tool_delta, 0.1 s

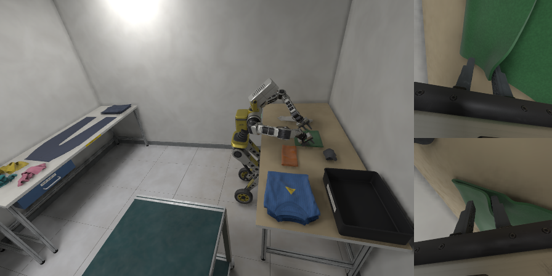R 794 1083 1422, 68 72 13, -73 66 20, 30. L 874 1083 1653, 62 75 -23, -73 65 20, 30. Base. Camera 1913, -7 54 84, 99 13 0

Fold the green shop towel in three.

R500499499497501500501 L500499498498500500500 B500500500
